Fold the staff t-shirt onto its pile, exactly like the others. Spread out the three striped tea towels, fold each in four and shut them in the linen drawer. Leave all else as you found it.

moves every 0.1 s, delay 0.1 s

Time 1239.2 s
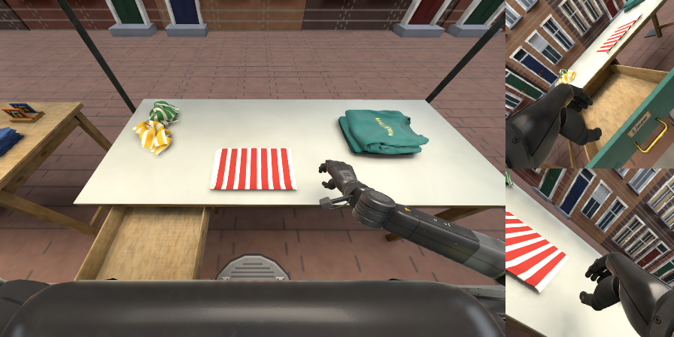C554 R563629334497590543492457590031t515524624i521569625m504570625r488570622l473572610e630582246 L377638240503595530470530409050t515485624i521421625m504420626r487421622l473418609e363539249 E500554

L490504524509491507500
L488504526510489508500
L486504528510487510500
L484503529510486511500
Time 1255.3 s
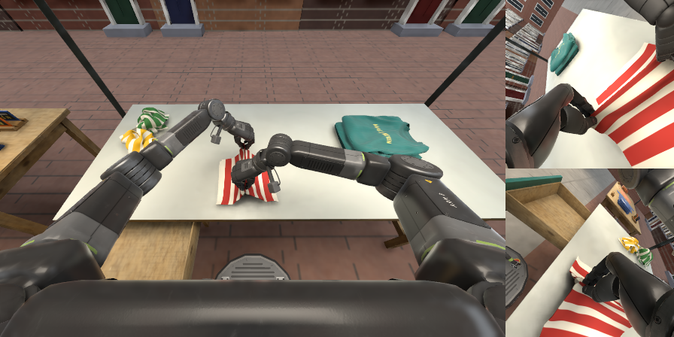C554 R490635327500600505400500499000t514537625i521551626m504551626r487548622l472549609e588584303 L490636376500599516400500499000t514462625i519447626m505448626r487452622l473451609e425588307 E500554

R498487499 L498486499
R497481499499500500500 L497480500
R496478499 L496477500
R496475499499500500500 L496476500
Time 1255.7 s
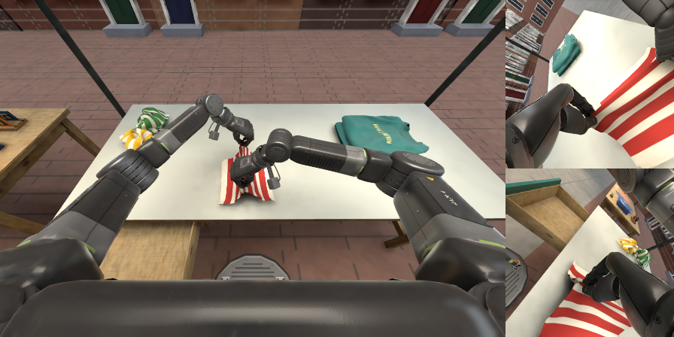C554 R489629327500600504400500499000t514537625i521551626m504551626r487548622l472549609e588582304 L489629376500599516400500499000t514462625i519447626m505448626r487452622l473451609e423585307 E500554

R496475499499500500500 L496475500
R496475500498500500500 L496475500
R495476499 L496475501
R496476499 L496474501
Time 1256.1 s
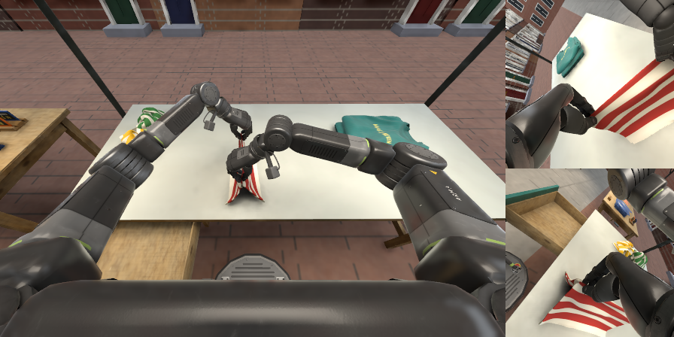C554 R488620327500600503400500499000t514537625i521551626m504551626r487548622l472549609e587578306 L487620377500599516400500499000t514462625i519447626m505448626r487452622l473451609e421582308 E500554

R496475499499500499500e495485507 L496475500e496486504
R496475499498500499500e496485507 L496475500
R496476500e495487506 L496476500
R497481499499500500500e497491504 L497479500
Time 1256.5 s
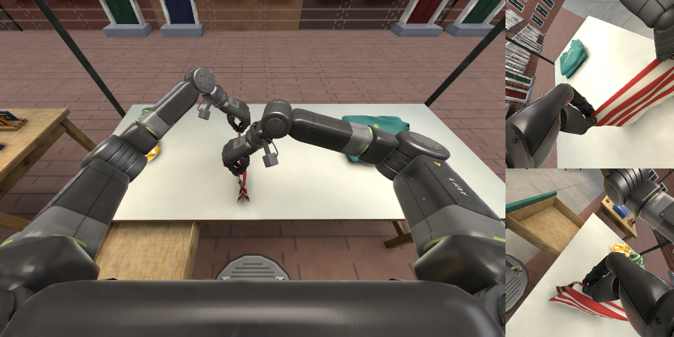C554 R486610327500600501400500499000t514538625i521551626m504552626r487548622l472549609e585573309 L486611377500599516400500499000t515462625i519447626m505448626r487452622l473451609e419577310 E500554

R498485499 L498484500
R500492499 L499492499
hold
R500499499
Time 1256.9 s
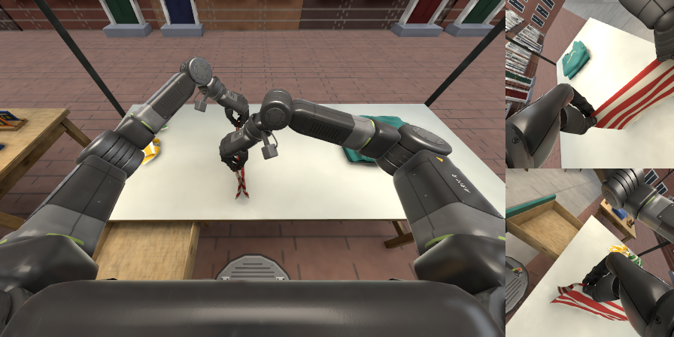C554 R485605327500600501400500499000t514538625i521551626m504552626r487548622l472549609e583570311 L485606377500599516400500499000t514462625i519447626m505448626r487452622l473451609e419574311 E500554

hold
hold
hold
hold
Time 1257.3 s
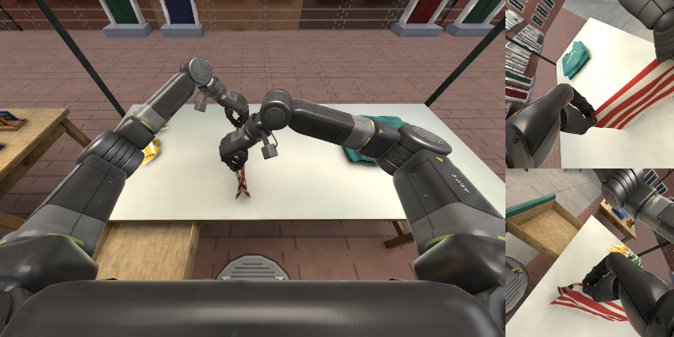C554 R485606327500600501400500499000t514538625i521551626m504552626r487548622l472549609e583570311 L485606377500599516400500499000t514462625i519447626m505448626r487452622l473451609e419574310 E500554

hold
hold
hold
B496501500
B487502500
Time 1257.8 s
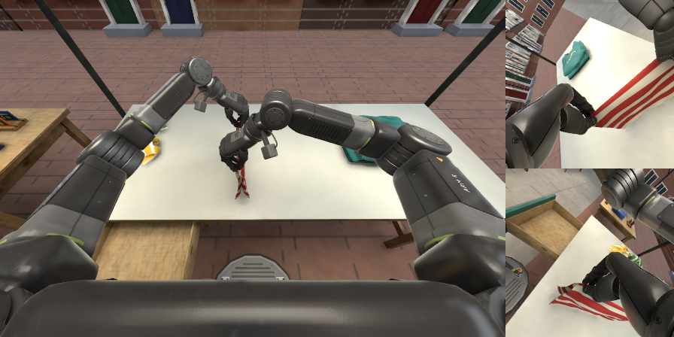C554 R485606327500600500400500499000t514538625i521551626m504552626r487548622l472549609e583570310 L485606377500599516400500499000t514462625i519447626m505448626r487452622l473451609e419574310 E500554

B475504500
R500497494500500500500 L499496495 B464507500
B454509501
B446510501
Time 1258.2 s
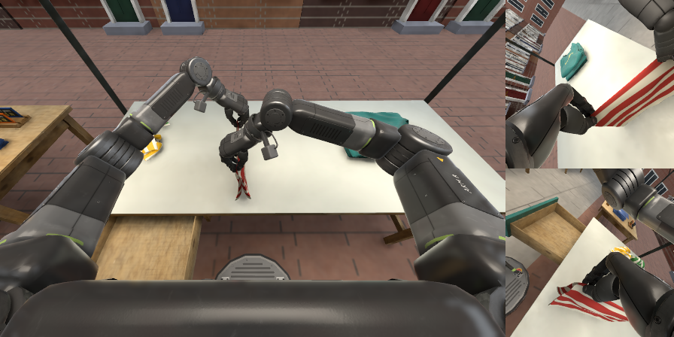C555 R485606326500600500400500499000t514538625i521551626m504552626r487548622l472549609e583570308 L485606376500599515400500499000t514462625i519447626m505448626r487452622l473451609e418574308 E500554

B440511501
B438512500
B437512501
R500500500 B438511501
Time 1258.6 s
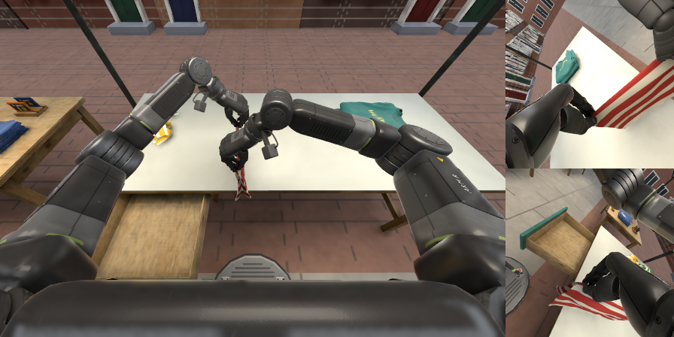C554 R485605327500600500400500499000t514538625i521551626m504552626r487548622l472549609e583570310 L485606377500599516400500499000t514462625i519447626m505448626r487452622l473451609e419574310 E500554

B442510501
B448510500
B456508500
B466506500
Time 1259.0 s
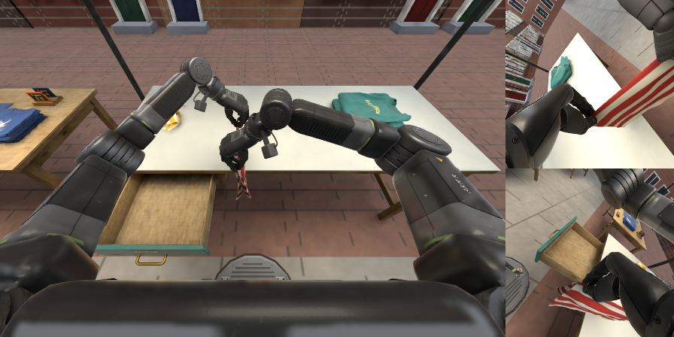C554 R485605328500600500400500499000t514538625i521551626m504552626r487548622l472549609e583570312 L485605378500599516400500499000t514462625i519447626m505448626r487452622l473451609e419574312 E500554

B477504501
B490502500
B497504500
B499510500
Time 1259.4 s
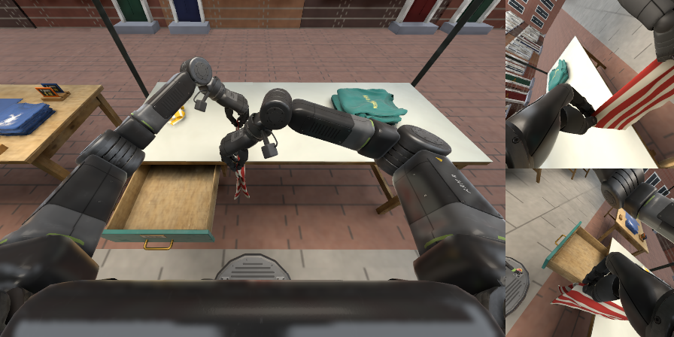C554 R485605328500600501400500499000t514538625i521551626m504552626r487548622l472549609e584570313 L485605378500599516400500499000t514462625i519447626m505448626r487452622l473451609e419574313 E500554

B498518500
B496527500
B494535500
B493543500
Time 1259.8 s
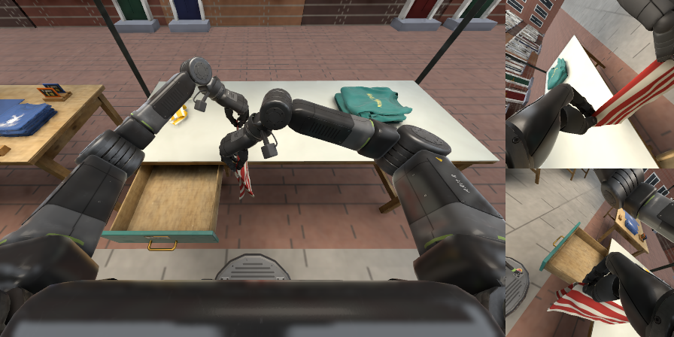C554 R485606327500600500400500499000t514538625i521551626m504552626r487548622l472549609e579570310 L484606377500599516400500499000t514462625i519447626m505448626r487452622l473451609e414574309 E500554

B492549500
B491554499
B491558499
B491559500
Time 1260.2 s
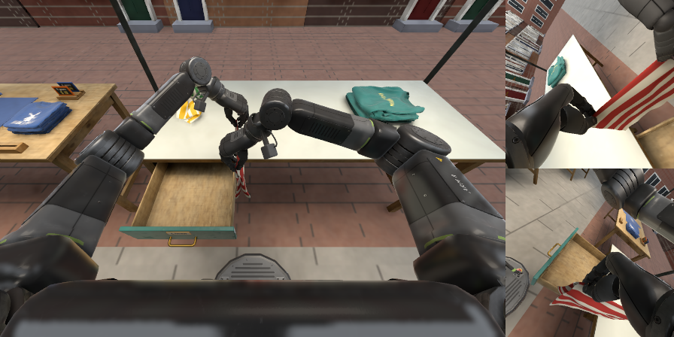C554 R485606327500600500400500499000t514538625i521551626m504552626r487548622l472549609e583570310 L484606377500599516400500499000t514462625i519447626m505448626r487452622l473451609e418574310 E500554

B490562500
B490562500
B490562500
B491558500
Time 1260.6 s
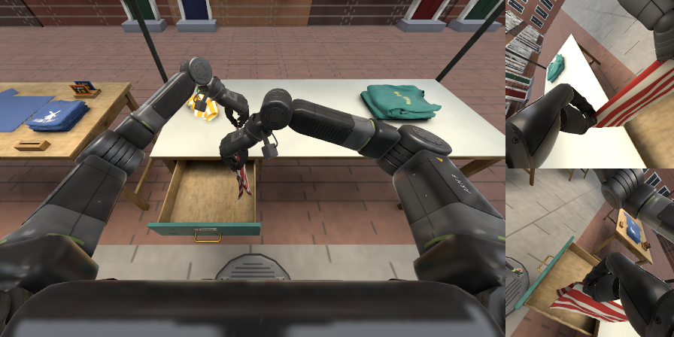C554 R485606327500600500400500499000t514538625i521551626m504552626r487548622l472549609e580570310 L485606377500599516400500499000t514462625i519447626m505448626r487452622l473451609e416574310 E500554

B492556499
B492551499
B493546500
B494538500
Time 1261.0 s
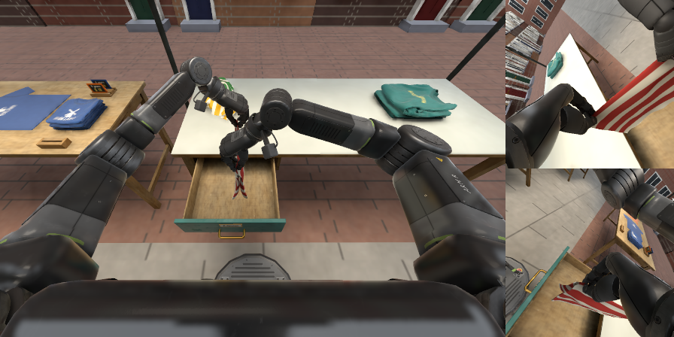C554 R486606327500600500400500499000t514538625i521551626m504552626r487548622l472549609e582570310 L485606377500599516400500499000t514462625i519447626m505448626r487452622l473451609e418574310 E500554

B495531500
B496523500
B498514500
hold
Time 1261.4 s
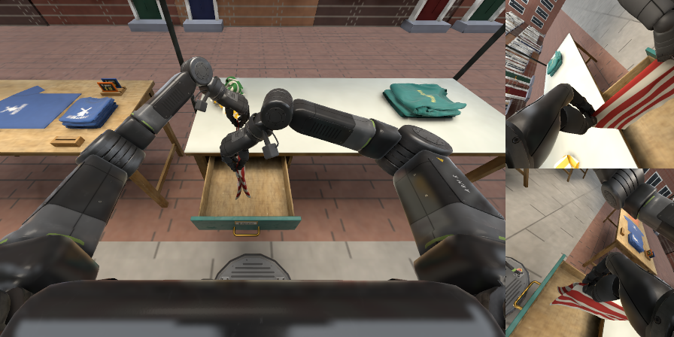C554 R486606327500600500400500499000t514538625i521551626m504552626r487548622l472549609e585570311 L485606378500599516400500499000t514462625i519447626m505448626r487452622l473451609e420574311 E500554

hold
hold
hold
hold
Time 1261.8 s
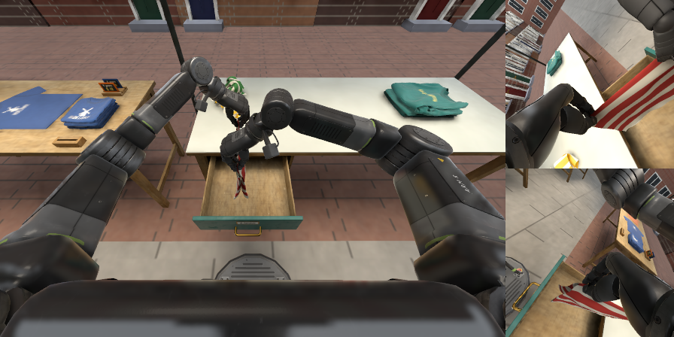C554 R486606327500600500400500499000t514538625i521551626m504552626r487548622l472549609e583570310 L485606377500599516400500499000t514462625i519447626m505448626r487452622l473451609e419574311 E500554

hold
hold
L501499499
hold
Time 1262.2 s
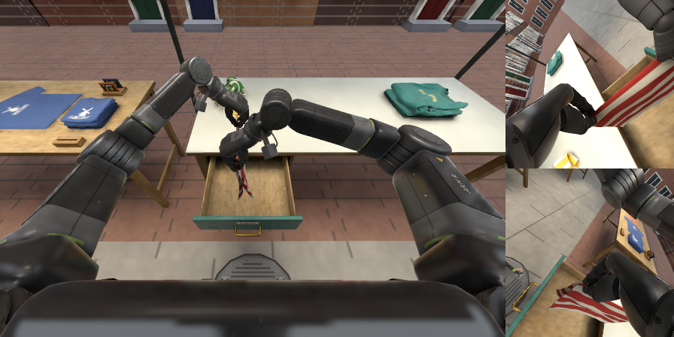C554 R485606327500600500400500499000t514538625i521551626m504552626r487548622l472549609e584570311 L485606377500599516400500499000t514462625i519447626m505448626r487452622l473451609e419574311 E500554

hold
hold
hold
hold
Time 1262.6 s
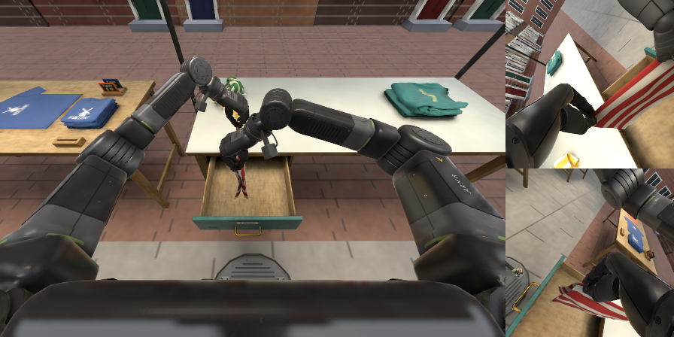C554 R485606327500600500400500499000t514538625i521551626m504552626r487548622l472549609e583570310 L485606377500599516400500499000t514462625i519447626m505448626r487452622l473451609e419574311 E500554

hold
hold
hold
hold
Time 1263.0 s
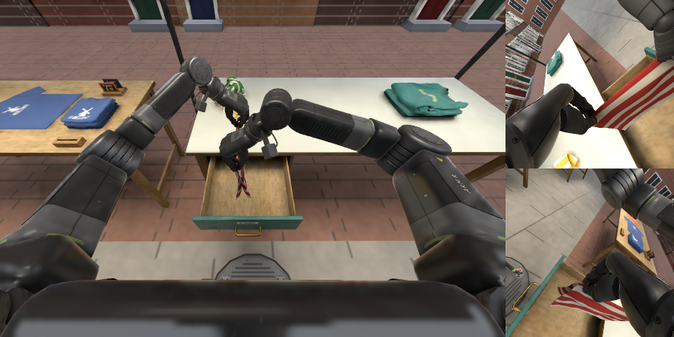C554 R485606327500600500400500499000t514538625i521551626m504552626r487548622l472549609e583570310 L485606377500599516400500499000t514462625i519447626m505448626r487452622l473451609e419574311 E500554

hold
R499499499 L499499499
R496500499 L496499499
R491501498 L491500498
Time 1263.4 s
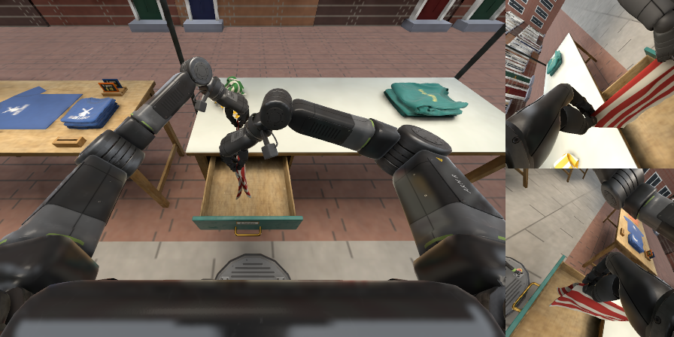C554 R485606327500600500400500499000t514538625i521551626m504552626r487548622l472549609e583570311 L485606377500599516400500499000t514462625i519447626m505448626r487452622l473451609e419574311 E500554

R486501497 L486501498
R483501498 L483502498501500500500
R482502498 L482502498
R482502498 L482502498501500500500
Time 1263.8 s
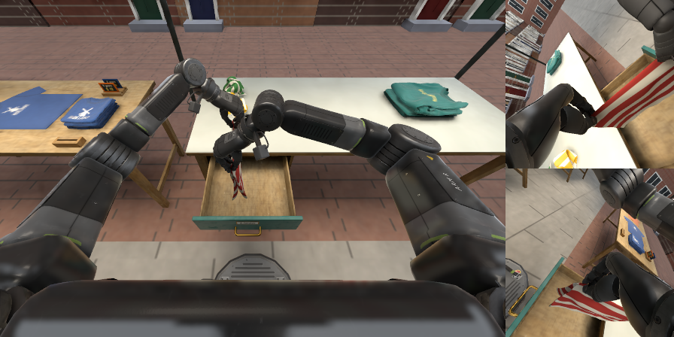C554 R479607327500600500400500499000t514538625i521551626m504552626r487548622l472549609e577571313 L479607377500599517400500499000t514462625i519447626m505448626r487452622l473451609e414576308 E500554

R482502498 L482502498
R482502498 L483502498
R483502497 L483501498501500500500
R483502497 L483501498
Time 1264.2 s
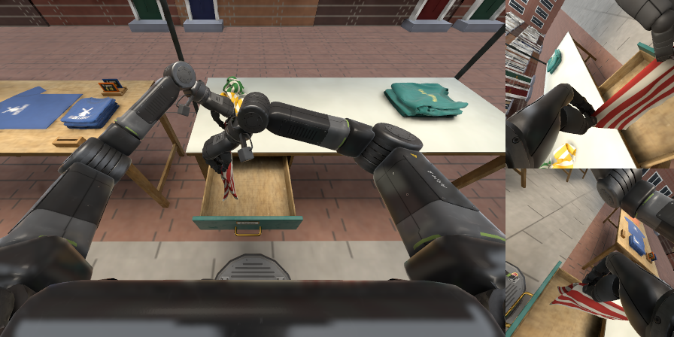C554 R473608327500600500400500499000t514538625i521551626m504552626r487548622l472549609e572571314 L472608377500599517400500499000t514462625i519447626m505448626r487452622l473451609e411577307 E500554

R483502498 L483501498
R483502498 L483502498
R483502498 L483502498501500500500
R483502497 L484502498
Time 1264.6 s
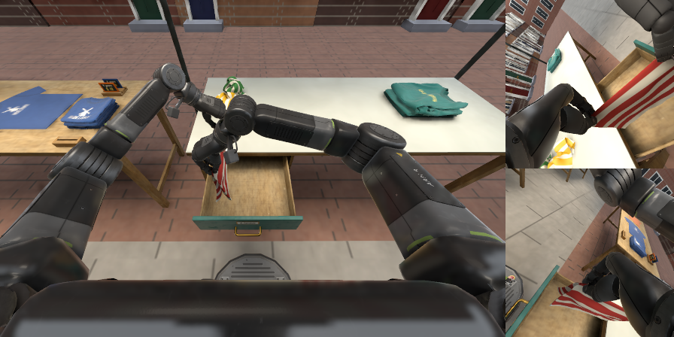C554 R465609326500600500400500499000t514538625i521551626m504552626r487548622l472549609e565572315 L465609376500598518400500499000t514462625i519447626m505448626r487452622l473451609e406577304 E500554

R486501498 L486501498
R491500498 L491500498
R496500498 L496499499
L500499499
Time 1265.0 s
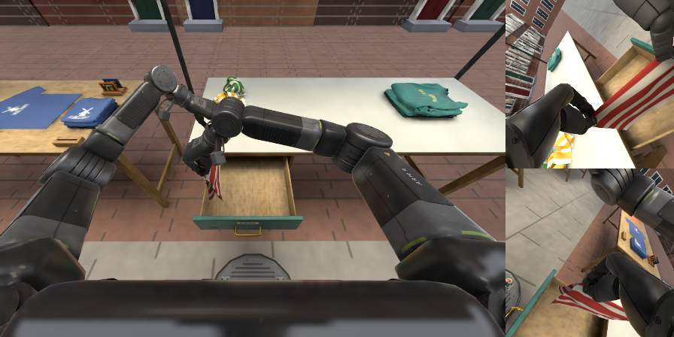C554 R459610326500600500400500499000t514538625i521551626m504552626r487548622l472549609e559572315 L459610376501598519400501499000t514462625i519447626m505448626r487452622l473451609e403578302 E500554

hold
hold
hold
hold
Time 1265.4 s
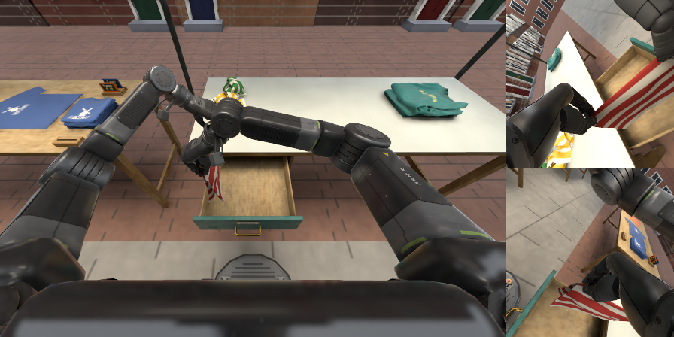C554 R459610326500600500400500499000t514538625i521551626m504552626r487548622l472549609e559572315 L458610376500598519400500499000t514462625i519447626m505448626r487452622l473451609e403578302 E500554

hold
R502498498
hold
hold
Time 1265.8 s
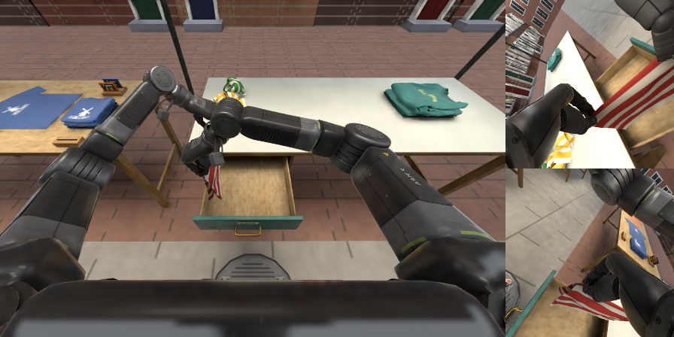C554 R459610326500600500400500499000t514538625i521551626m504552626r487548622l472549609e559572315 L458610376500598519400500499000t514462625i519447626m505448626r487452622l473451609e403578302 E500554

hold
R501499499 L501499499
R501503499e499506500 L501503499e501505501
R501509499e498518499 L501509499e504515501
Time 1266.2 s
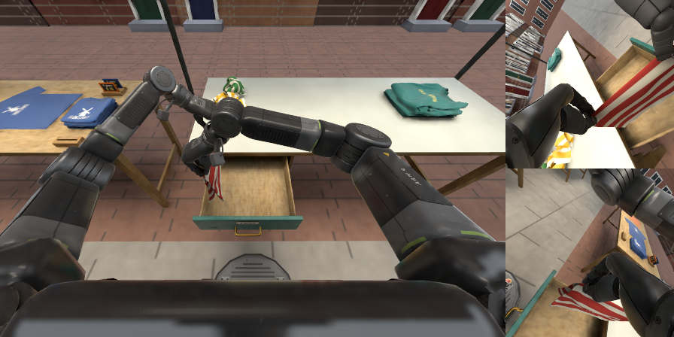C554 R459610326500600500400500499000t514538625i521551626m504552626r487548622l472549609e559572315 L458610376500598519400500499000t514462625i519447626m505448626r487452622l473451609e403578302 E500554

R501516498e497530498 L501516499e505526501
R501521499e497535498 L501521500e506531501
R501527499e497538498 L501528499e505534501
R501526499e497535499 L501526499e504531501
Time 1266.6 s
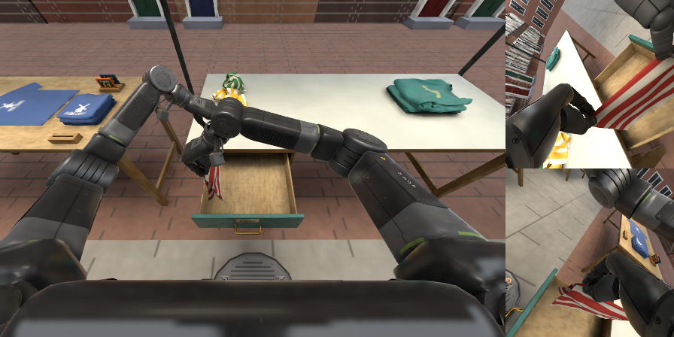C555 R459611325500600500400500499000t514538625i521551626m504552626r487548622l472549609e558579313 L458611375500598519400500499000t514462625i519447626m505448626r487452622l473451609e405583301 E500554

R500523499e498531500 L501523499e503528502
R500520499e498528501 L501520500e502526503
R501520498e498528502 L501520499e502526503
R501520499e499528502 L501519499e501526503
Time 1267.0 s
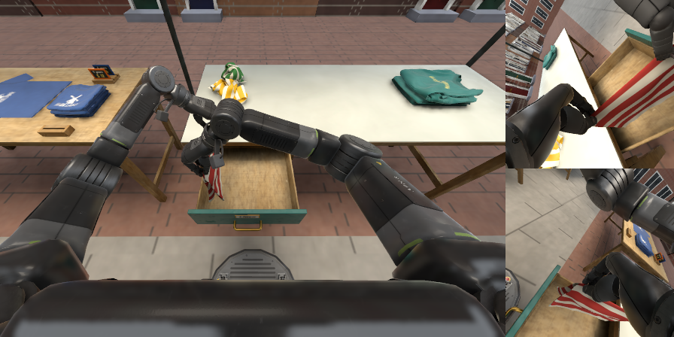C556 R459612323500600500400500499000t514538625i521551626m504552626r487548622l472549609e557581311 L458612373500598519400500499000t514462625i519447626m505448626r487452622l473451609e405584299 E500554

R501519499e498528503 L501519499e501526503
R501519499499500500500e498528503 L501519500e500526504
R501520499e498528503 L501519499e500526504
R501519499e498528503 L501519499e500526504
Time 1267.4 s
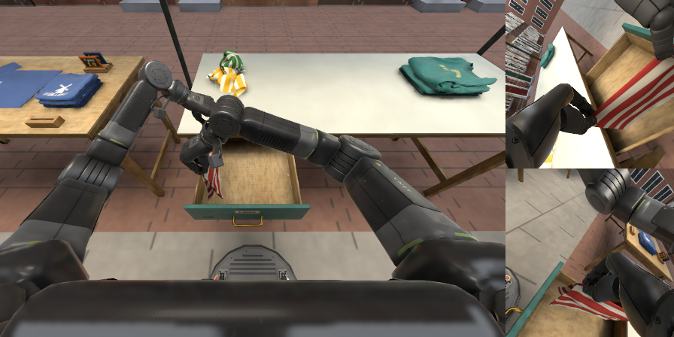C558 R459611319500600499400500499000t514538625i521551626m504552626r487548622l472549609e556584309 L458611369500598519400500499000t514462625i519447626m505448626r487452622l473451609e405587296 E500554

R501518498e498529503 L501518499e500527504
R501515498e497527505 L501514499e500526505
R501508499501500500500e497521505 L500507499e500520505
Re497511502 L500500499e501509503
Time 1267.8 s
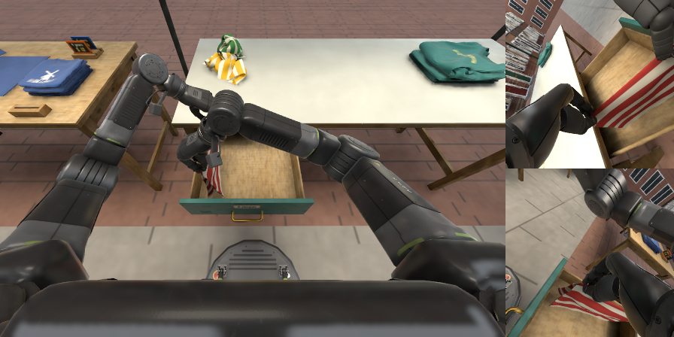C560 R459608314500600499400500499000t514538625i521551626m504552626r487548622l472549609e555585306 L458609364500598519400500499000t514462625i519447626m505448626r487452622l473451609e405588293 E500554

L501497499
hold
hold
hold
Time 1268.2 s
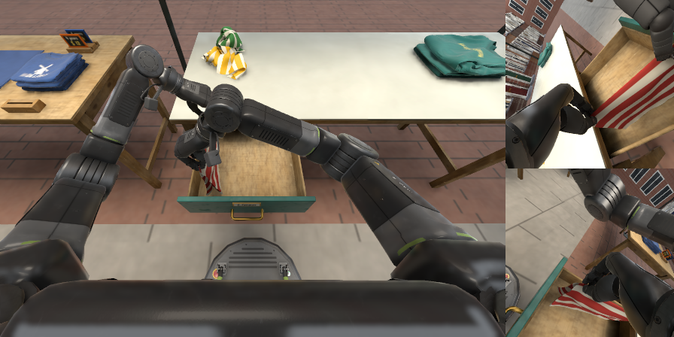C560 R459607313500600500400500499000t514538625i521551626m504552626r487548622l472549609e555585305 L458607363500598519400500499000t514462625i519447626m505448626r487452622l473451609e405587293 E500554

hold
hold
hold
R501499498
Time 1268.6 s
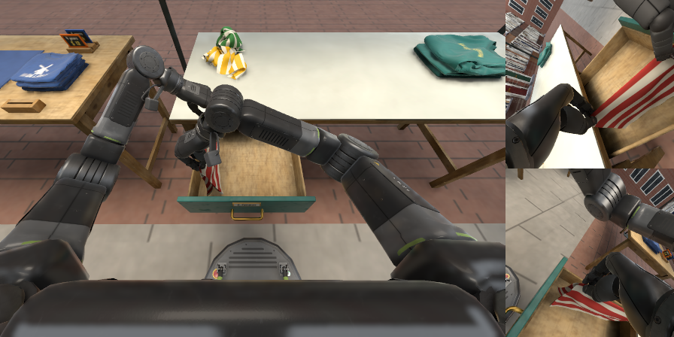C560 R459607313500600500400500499000t514538625i521551626m504552626r487548622l472549609e555585305 L458607363500598519400500499000t514462625i519447626m505448626r487452622l473451609e405587293 E500554

hold
hold
R501503499 L501503500
R501508499 L501508500
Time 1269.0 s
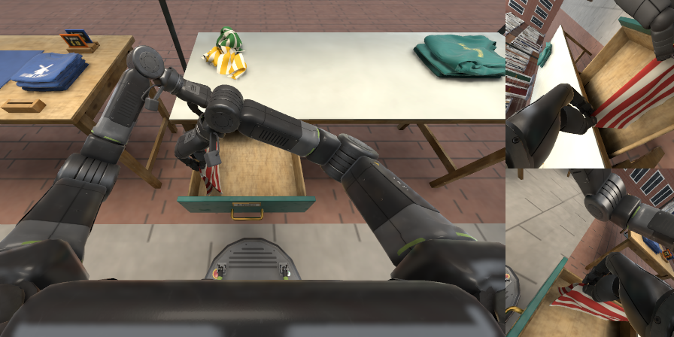C560 R459607313500600500400500499000t514538625i521551626m504552626r487548622l472549609e555585305 L458607363500598519400500499000t514462625i519447626m505448626r487452622l473451609e405587293 E500554

R501514499 L501514500
R501517500 L501516500501500501500
R501518499 L502517500
R503516499 L503515500
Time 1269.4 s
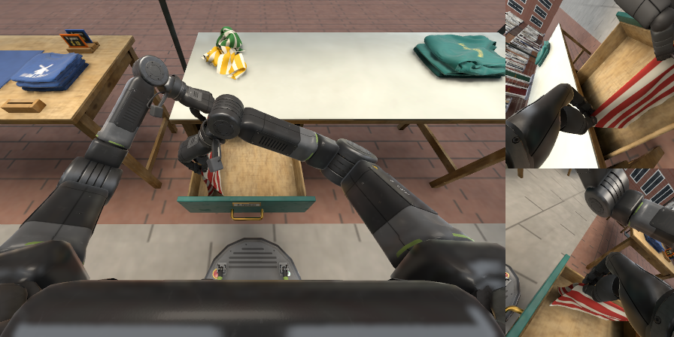C560 R459613314500600500400500499000t514538625i521551626m504552626r487548622l472549609e556587304 L458614364500598519400500499000t514462625i519447626m505448626r487452622l473451609e405589291 E500554

R508514499 L508513499
R515511499 L515511499
R519510498500500501500 L519510499
R520509499 L520509500500500501500
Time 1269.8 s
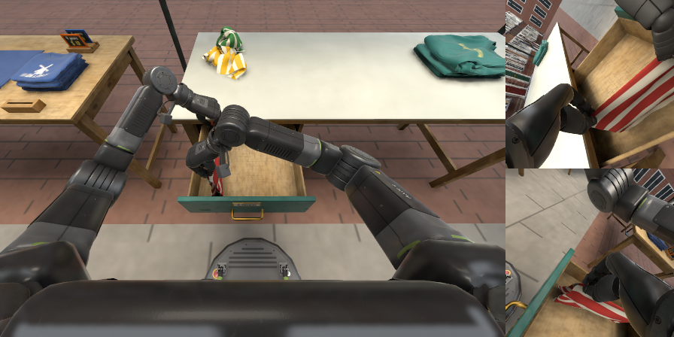C560 R464620314500600500400500499000t514539625i521551626m504552626r487548622l472549609e561592301 L463620364499598519400500499000t514462625i519447626m505448626r487452622l473451609e408592291 E500554

R519509499500500502500 L519509500
R519509499 L519509499500499502500
R519508499500500502500 L518509499
R518509499 L518508500501500502500
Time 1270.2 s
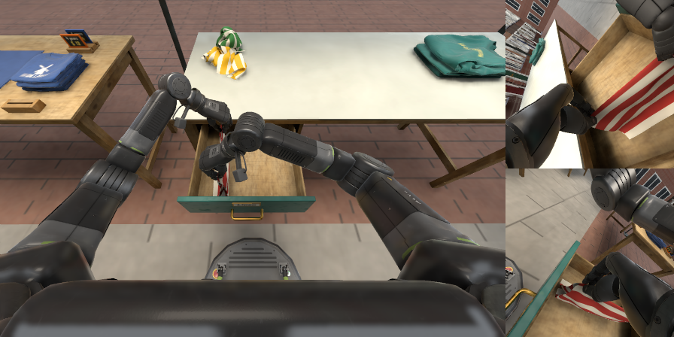C560 R470624314498600500400498499000t514539625i521551626m504552626r487548622l472549609e567594299 L470624364497598519400498499000t514462625i519447626m505448626r487452622l473451609e412594292 E500554

R518510499500501502500 L518509500501500502500
R518511499500501502500 L518510499500500502500
R518510499500500502500 L517510499500499502500
R517510499499500502500 L517510499500499502500
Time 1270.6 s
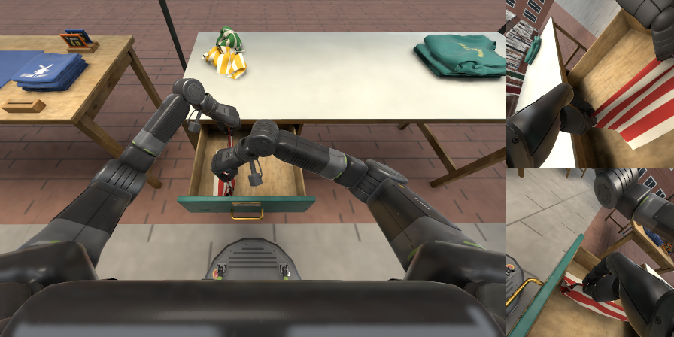C560 R477628314495600500400495500000t514539625i521551626m504552626r487548622l472549609e576597295 L477628364495598519400495498000t514462625i519447626m505448626r487452622l473451609e416595293 E500554

R517511499499500502500 L516511499500500502500
R516512499500500502500 L517511500500500502500
R516511499 L517511500501500502500
R517511499500500502500 L517510499501499502500
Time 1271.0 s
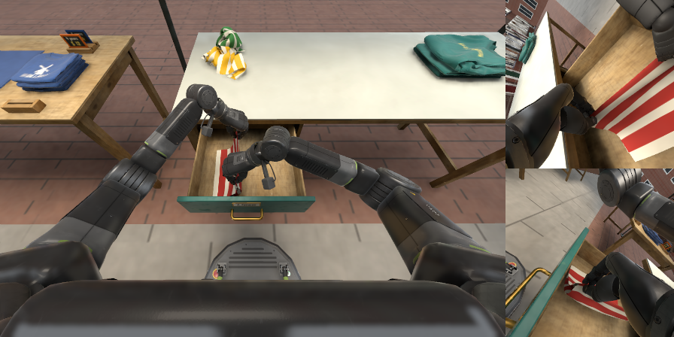C560 R484633314492600500400492500000t514539625i521551626m504552626r487548622l472549609e583599290 L484633364492598519400492498000t514462625i519447626m505448626r487452622l473451609e421596294 E500554

R517511499500500502500 L516510499
R516511498500500502500 L517510499500500501500
R516511499500500502500 L516511500500500502500
R517511499 L516511500
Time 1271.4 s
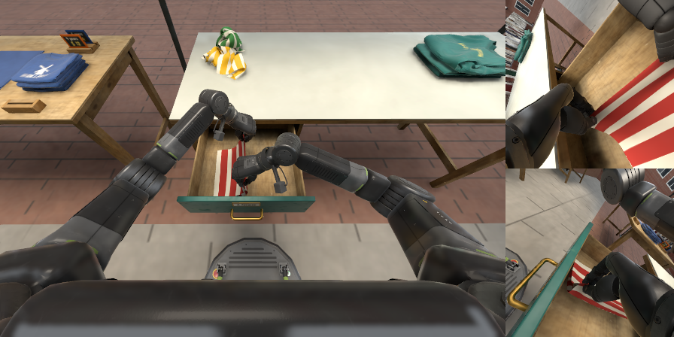C560 R492638314489599500401489500000t514539625i521551626m504552626r487548622l472549609e591600284 L491639364489598519401489497000t515462625i519447626m505448626r487452622l473451609e428597296 E500554

R517511499500500501500 L517510500501500502500
R516511499500500502500 L516510499
R517512499 L517510499500499502500
R517511499500500502500 L516511499500499502500
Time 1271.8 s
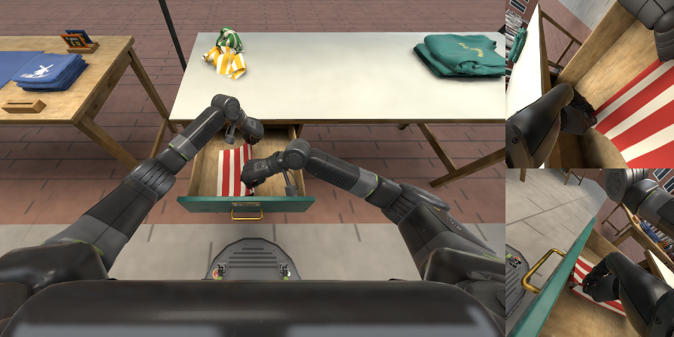C560 R498643314486599500401486499000t514539625i521551626m504552626r487548622l472549609e595601280 L497643364487597519401487497000t515462625i519447626m505448626r487452622l473451609e433598296 E500554

R516511499500500502500 L516510500500500502500
R516511499500500502500 L516511500500500502500
R516511499500500502500 L516510500501499502500
R516511499500500502500 L516510499501499502500
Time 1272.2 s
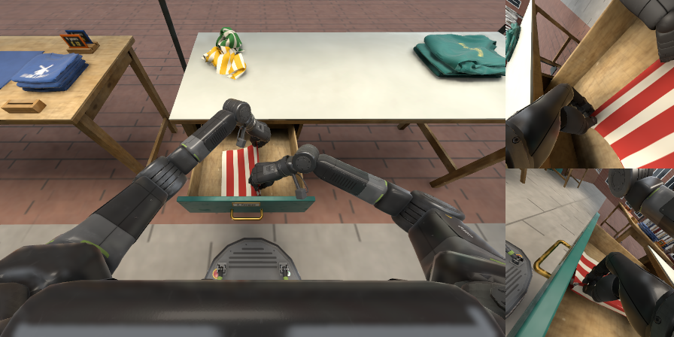C560 R505649314483599500401483499000t514539625i521551626m504552626r487548622l472549609e601601274 L505649364483597519402483496000t515462625i519447626m505448626r487452622l473451609e442597297 E500554

R516511499500500502500 L516510499500500502500
R516511499500500502500 L516511499500500502500
R514509499500500502500 L514509499501500502500
R511507499500500502500 L510507499e511496504
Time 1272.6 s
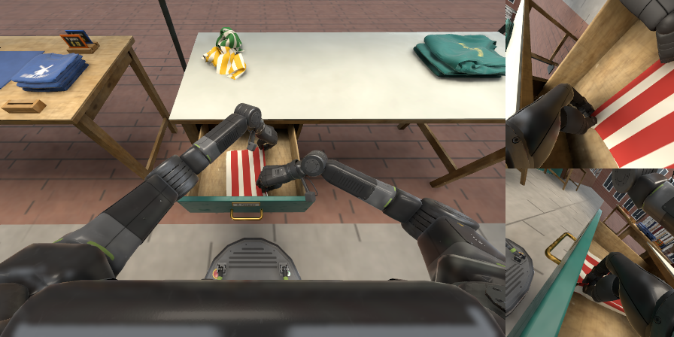C560 R512653314480598500402480499000t514539625i521551626m504552626r487548622l472549609e605601270 L511653364480596519402480496000t515462625i519447626m505448626r487452622l473451609e449597298 E500554

R506504499 L506503500500500501500e506495504
Le503497502
hold
L499499499
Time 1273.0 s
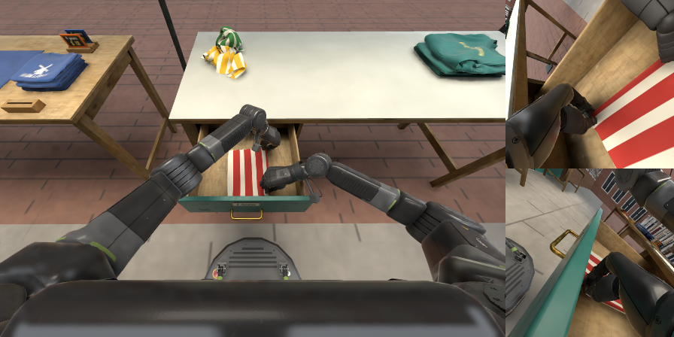C560 R513654314479598500402479499000t514539625i521551626m504552626r487548622l472549609e606601268 L513654364479596518402479496000t515462625i519447626m505448626r487452622l473451609e450595298 E500554

hold
Rt505532484 Lt504469485l499500500
R500499499t503520491i499491496m500498497r500506500l498506501 L500499500t503480491i501509495m500502497r500494501l498494501
Rt502499498i500507500m500511500r500515500l498515501 Lt501501498i502493499m499489499r499485501l498484501e499495503
R501499499t501485500i500516501m500519501r500516500l500522500 L501498499t500515500i501485500m500488499r500479500l499482501
Rt501481501i500518499m500516500r500516500l501516500 L500497499t500517501i501485500m500484500r500482500l501483499
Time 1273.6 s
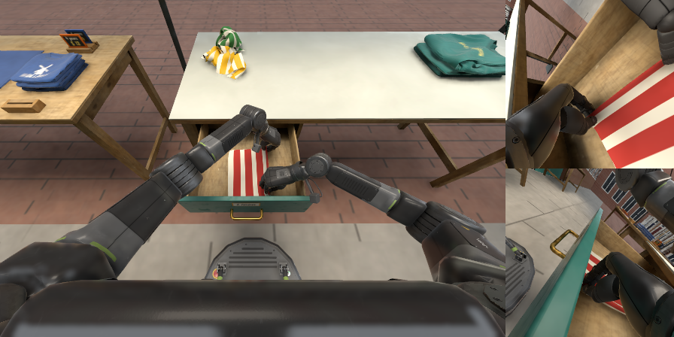C560 R514654314479598500402479499002t515540623i521555626m504558626r487558622l470559610e606601268 L513654364479596519402479496004t515462623i521443625m504442625r487443623l471440610e450594299 E500554

R501498500i500514499r500510500l501508499 L501498499t500514501i500488500r501490499e499495503
R501498500t500495500i500505499m500502499l501504499 L501498499t500505500i500495499m500494500l501495499e498494504
R501498500 L500498500t500501500i500499500m500499500e498494504
L501498499e499496503
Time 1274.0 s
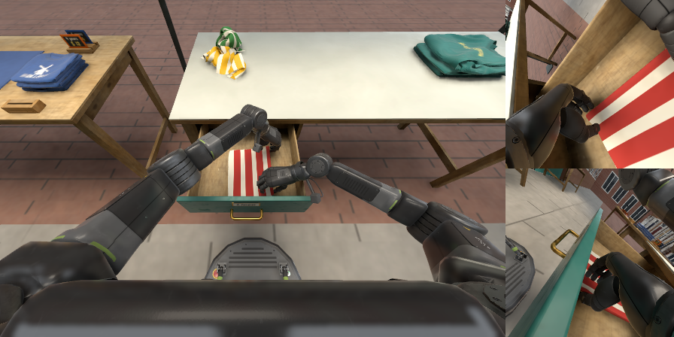C560 R514654314479598500402479499033t515523624i521571625m504571625r487570622l472572609e606600268 L514654364479596519402479496033t515477624i521429625m504429625r487429622l472427609e449592300 E500554

R500498499 Le500496502
R501498499 L501498499
R501498499 Le499495502
L501499498
